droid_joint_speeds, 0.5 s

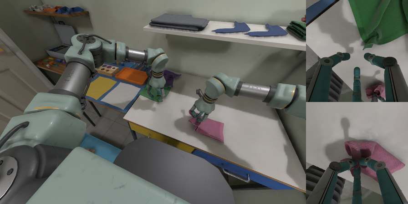R joints 93 24 -105 97 -114 88 -44, 503 -83 820, 0 4 -100, 0 -100 -4, 7, tips 0 -8 146, 10 7 146, -12 7 145. L joints 102 32 -112 91 -106 88 29, 544 182 859, 0 0 -100, 100 -1 0, 40, tips 0 28 147, 24 -14 147, -24 -14 147. Torso joints 286. Base. Head 22 48. Camera 100 31 1319, 62 25 -75, 37 -93 0

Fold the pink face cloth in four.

[-0.16, 0.45, 0.22, 0.13, 0.22, -0.29, -0.26, 0.90, 0.000, 0.000, 0.000, 0.000, 0.000, 0.000, 0.000, 0.000, 0.000, 0.00, 0.00, 0.00, 0.00, 0.00, 0.00, 0.00, 0.72, 0.000, 0.000, 0.000, 0.000, 0.000, 0.000, 0.000, 0.000, 0.000, 0.000, 0.000, 0.000, 0.000, 0.00, 0.00]
